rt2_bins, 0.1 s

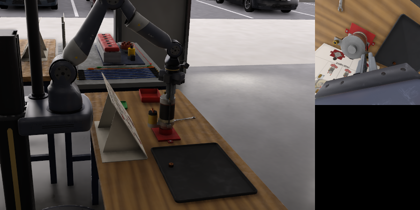R 524 -47 212, -1 0 -100, 67 -74 0, 9. Base. Camera 40 -1538 783, 26 90 -36, 97 -26 4

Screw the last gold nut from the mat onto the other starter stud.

0 128 128 128 128 128 128 199 128 128 128
